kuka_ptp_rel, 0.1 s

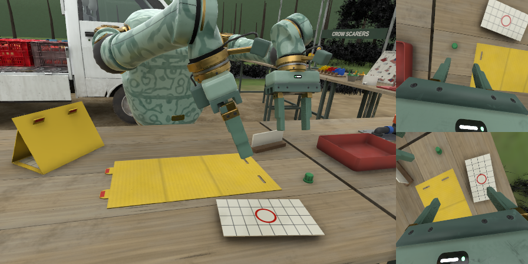R joints 99 13 -52 40 -141 107 -77, 738 -140 131, 19 38 -90, 90 -43 1, 110. L joints 102 11 -73 63 -144 101 -1, 703 48 117, 35 -11 -93, -33 -94 -1, 51. Torso joints 191. Base. Camera 1063 -403 294, -82 46 -36, 47 88 5

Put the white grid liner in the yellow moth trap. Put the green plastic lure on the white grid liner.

R: PTP_REL {A1 0.05, A2 -0.12, A3 -0.01, A4 -0.25, A5 -0.01, A6 -0.05, A7 -0.08}
L: PTP_REL {A1 -0.03, A2 0.00, A3 0.02, A4 -0.09, A5 0.03, A6 -0.05, A7 -0.06}
SET_base({forward 7.5, left 0.0, turn_left 0.11})
